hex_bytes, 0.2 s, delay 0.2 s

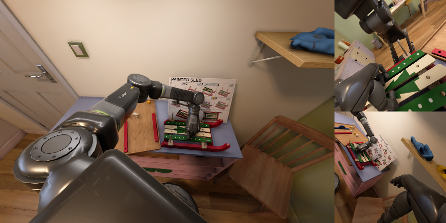R 599 249 90, 0 100 0, -35 0 94, 96, tips 15 -12 123, 21 106 124, 4 106 125, -13 107 122, -28 104 102. L 120 596 345, -2 100 0, 9 0 100, 21, tips 16 -23 107, 17 -72 108, 6 -45 70, -10 -41 61, -21 -40 55. Base. Head 34 49. Camera 658, 0 75 66, 100 0 0

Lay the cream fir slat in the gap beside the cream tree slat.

8008008008008008000008008008008008008008008008008008008008008008007FF8797C8800800800C958008008008008008008008008008008008007FE7FF811800800800800800
